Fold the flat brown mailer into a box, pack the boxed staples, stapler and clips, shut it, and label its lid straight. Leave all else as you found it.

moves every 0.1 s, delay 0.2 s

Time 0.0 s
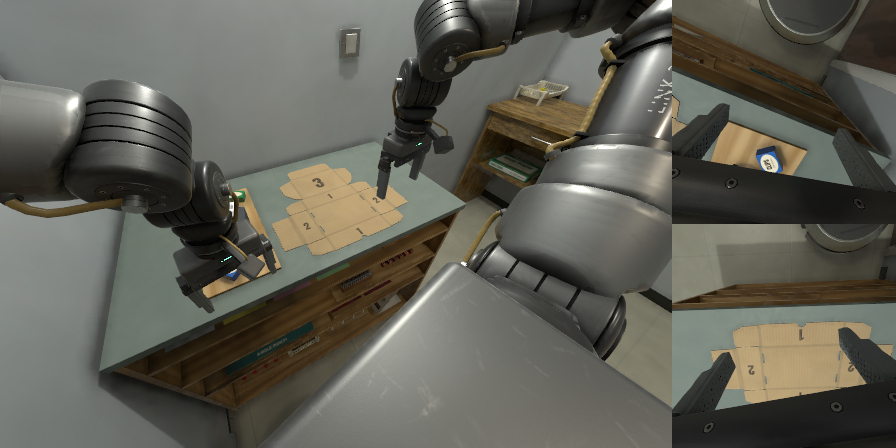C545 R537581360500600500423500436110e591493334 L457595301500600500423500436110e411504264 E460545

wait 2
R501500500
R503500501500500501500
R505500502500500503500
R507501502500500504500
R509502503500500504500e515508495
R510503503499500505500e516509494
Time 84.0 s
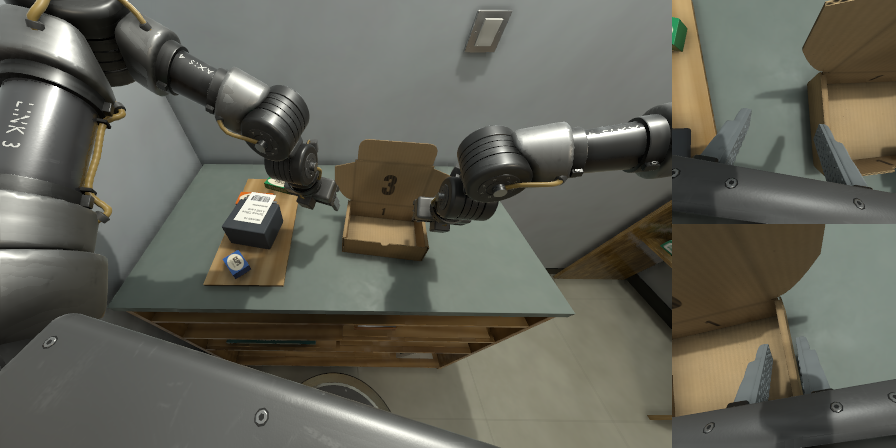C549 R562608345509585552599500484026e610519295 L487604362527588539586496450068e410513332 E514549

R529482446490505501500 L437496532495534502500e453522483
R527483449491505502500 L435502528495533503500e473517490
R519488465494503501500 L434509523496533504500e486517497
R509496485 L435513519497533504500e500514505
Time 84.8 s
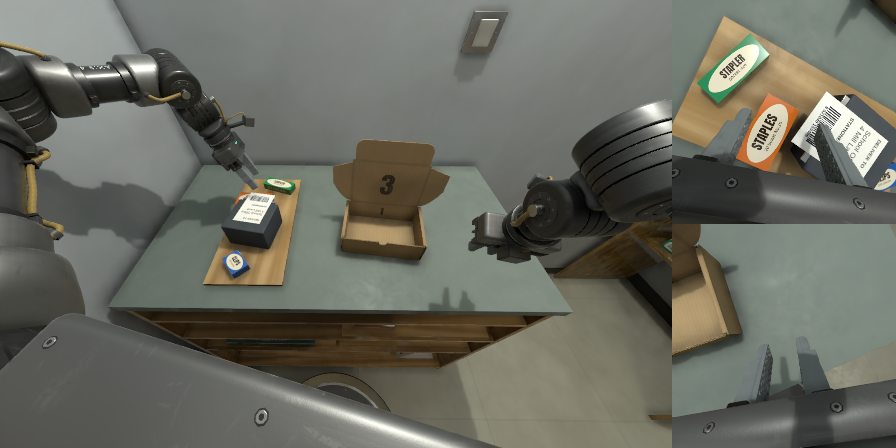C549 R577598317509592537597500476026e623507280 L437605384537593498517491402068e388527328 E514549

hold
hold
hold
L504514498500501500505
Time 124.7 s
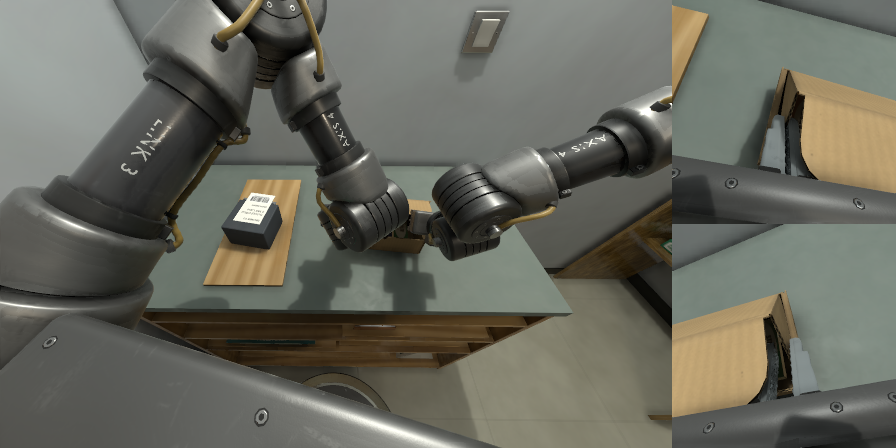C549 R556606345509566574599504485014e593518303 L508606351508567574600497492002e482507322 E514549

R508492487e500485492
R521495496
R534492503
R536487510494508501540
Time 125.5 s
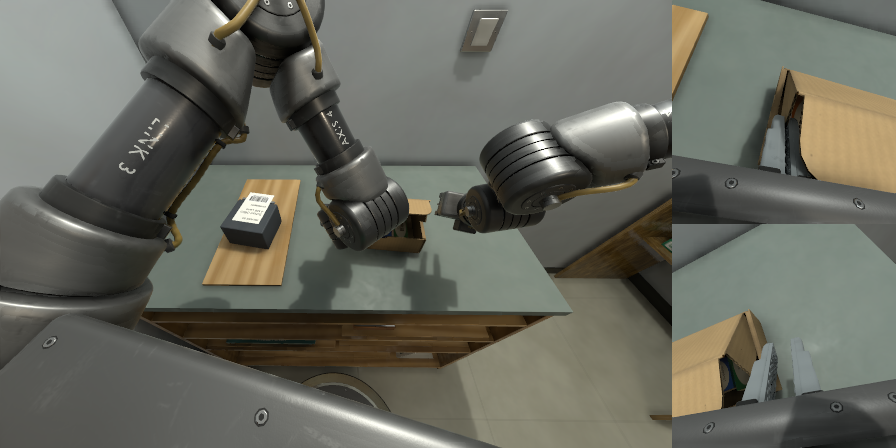C549 R570596344520576561594502466023e602506293 L508605351508567574600497492002e481507322 E514549

R483484510474538516527e456492512
R468490505477537519500e455501515
R457497500479537522500e466512517
R453499498483537524500e482515514
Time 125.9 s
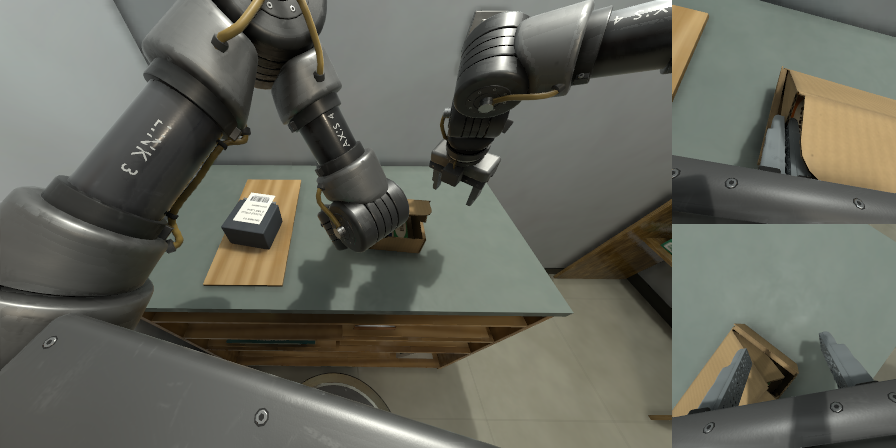C549 R567588349525596515564495424072e589499294 L508606351508567574600496492002e482507322 E514549

R452501498486537526500e505523512
R452501499490537528500e528529509
R452501501493538530500
R461503501496531525500 L500500500500500500512
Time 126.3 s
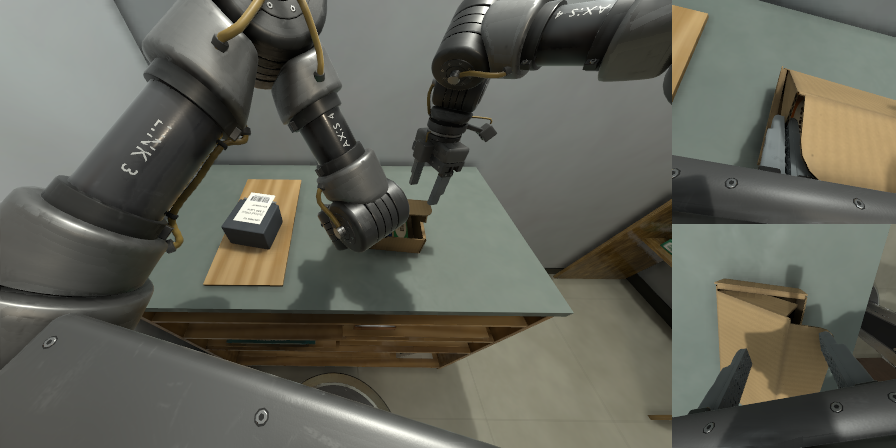C549 R545587349485598487514489402072e585508301 L509606351509567574600496492002e483507322 E514549

R479512498499517514500
R492517496500506505500 L500497496
R498512496 L498490486
L495486483
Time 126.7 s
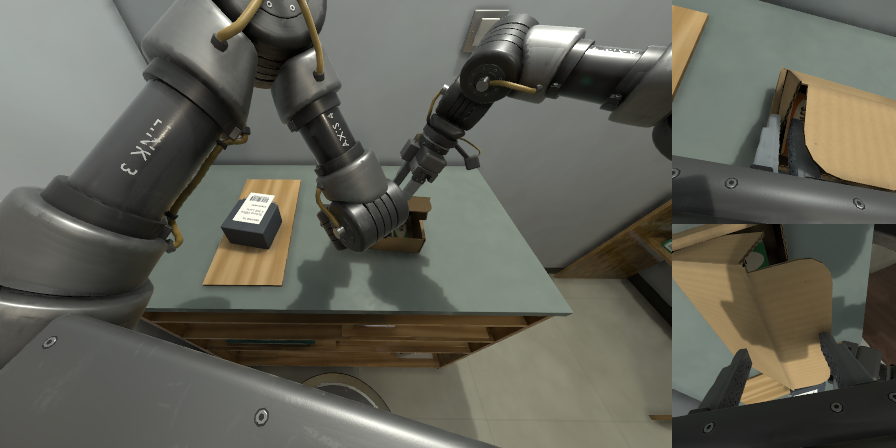C549 R535590349460591491489486402072e597519302 L508606351508567574600497492014e482507322 E514549

L490488488
L481492499e489487498
L470492510e475485505
L469491519495500501500e448485517
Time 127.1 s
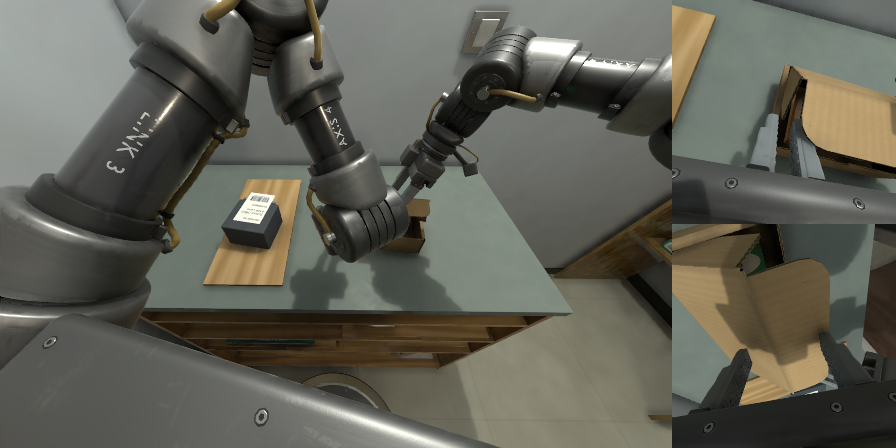C549 R535592348460591491488485402072e599522303 L506601346509566574600496491014e484503319 E514549

L481491528487501504500
L493491534481503505500
R499501501 L503495540474504503500
L511501546469503500500
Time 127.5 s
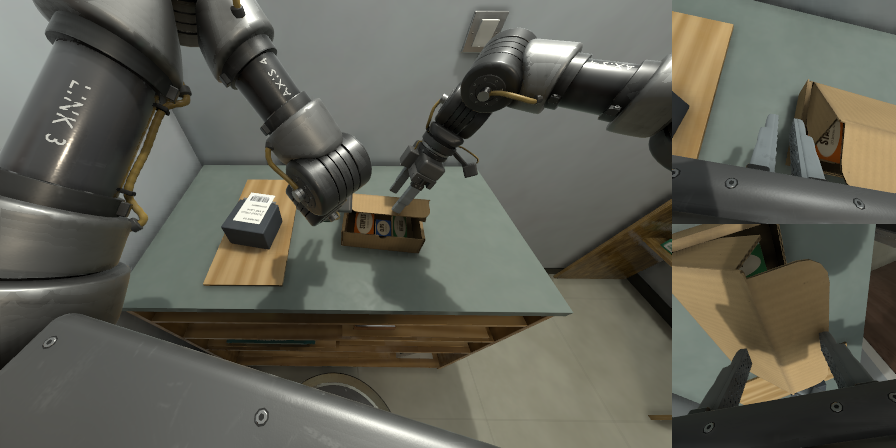C549 R535592348460591491488486402072e599522302 L496598355507575566600499491014e464498325 E514549

L520507548467503496540e477528518
L528514544469504492540
L536520536472504488540
L546528525476505484540
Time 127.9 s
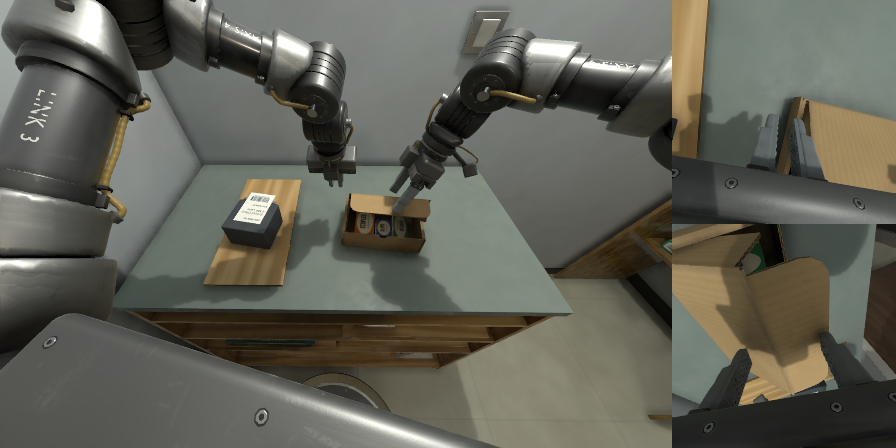C549 R535592348460591491488486402072e600522302 L502599373511595528599492489015e441505333 E514549

L555532514482504482535
L558535502490503483500
L551535493496501486500
L531535488499500492500
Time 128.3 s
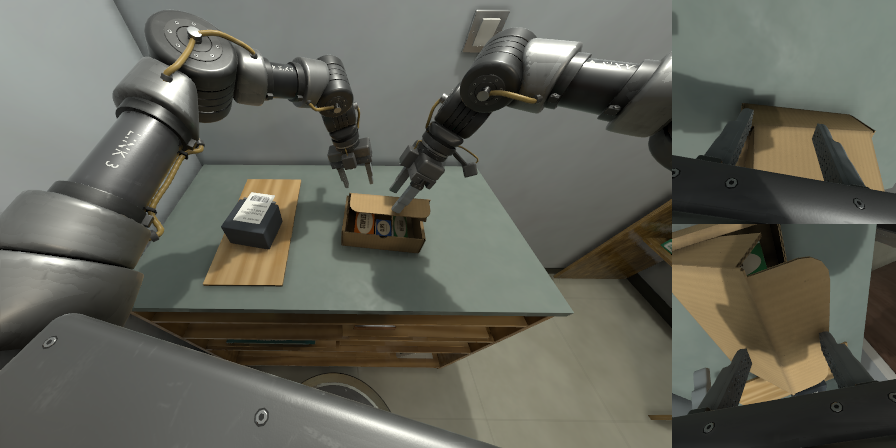C549 R535592348460591491488485402072e599522302 L520609383533594497594467489070e451524340 E514549

L511530489
L502520490
L500509493
hold
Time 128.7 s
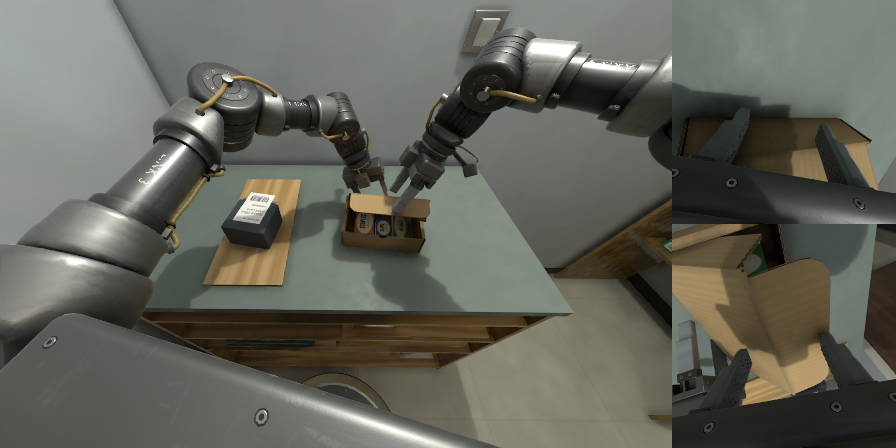C549 R535592348460591491488486402072e599522302 L531622379542591495590458490070e455538343 E514549

R500500500
hold
hold
R499506499 L501501498
R498512499
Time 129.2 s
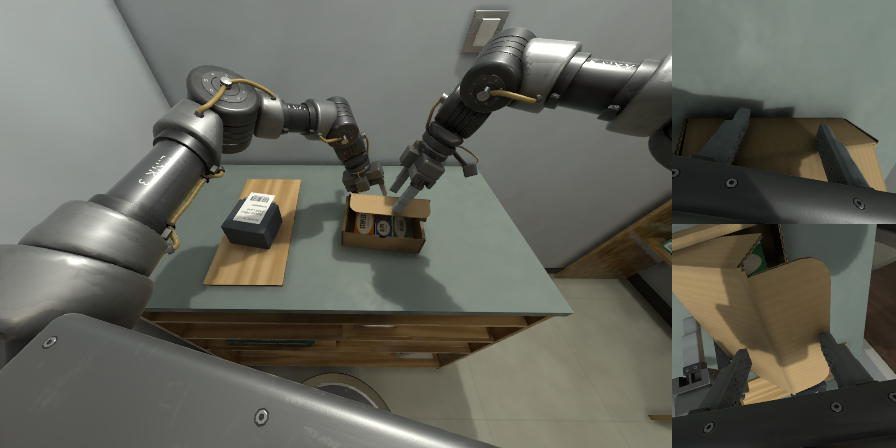C549 R535592348460591491488486402072e599522302 L531623379542591495590458489070e454539343 E514549

R499516499501500500500
R499516500503500500500
R500515501504500500500
R500515503505500500500
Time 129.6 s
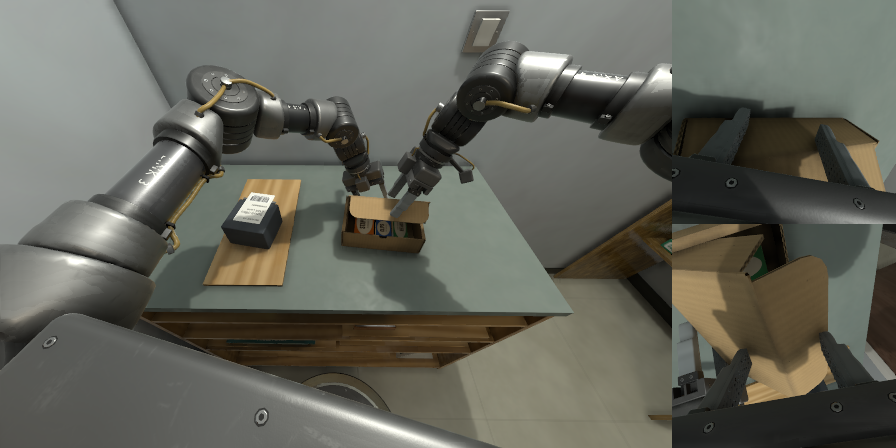C549 R534597348460591493488487402073e601526303 L531623378542591495590458489070e454539343 E514549

R501515507506500499500
R501513510507500499500
R502510511507500499500
R502508512506500499500
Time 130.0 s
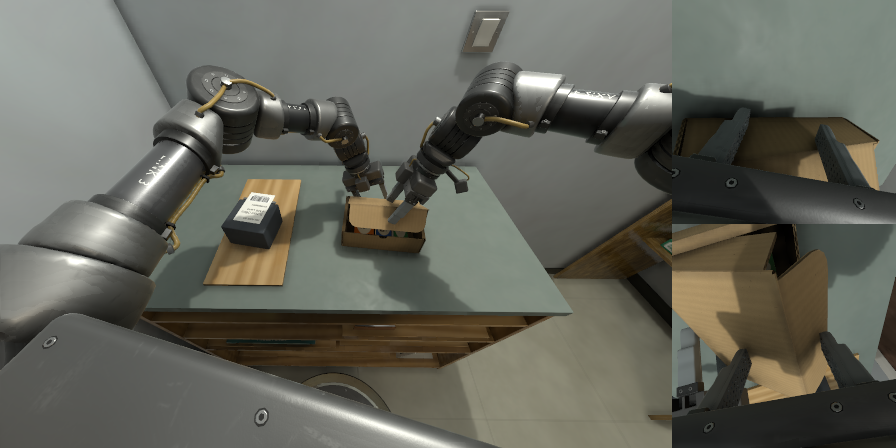C549 R534603350461592499489494401073e602529303 L531623379542591495590458489070e454539343 E514549

R502506510
R501505507
R500505503
R500506501
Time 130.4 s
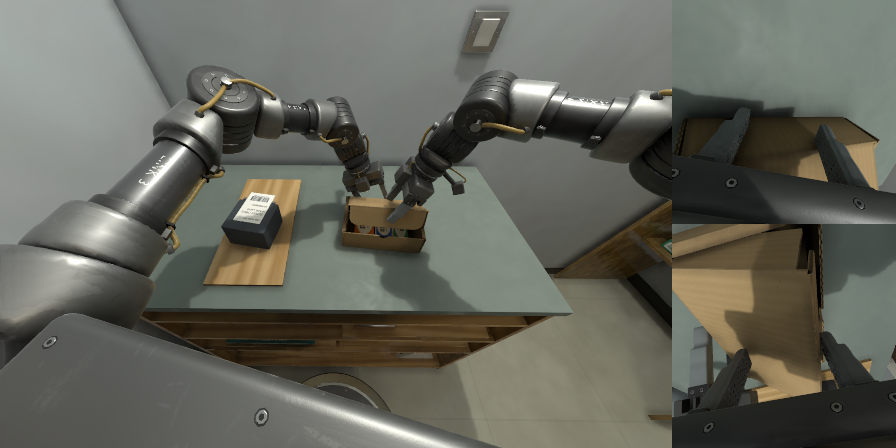C549 R535605353461592503489499401073e602530304 L531623379542591495590458489070e454539343 E514549

R500507499
R500508497
R500511495502501500500
R500513493502500500500e506504498
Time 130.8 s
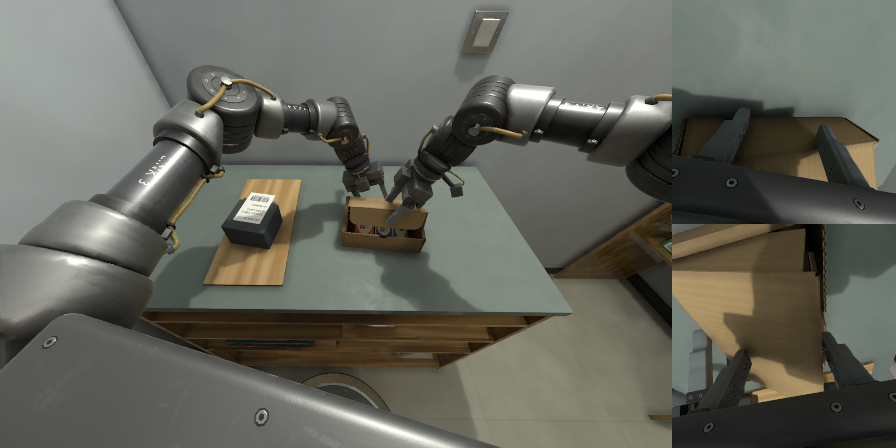C549 R535606353461592504489500401073e602531304 L531623379542591495590458489070e454539343 E514549

R500515493501500500500e505506499
R500515493500500500500
R500512495
R500507497
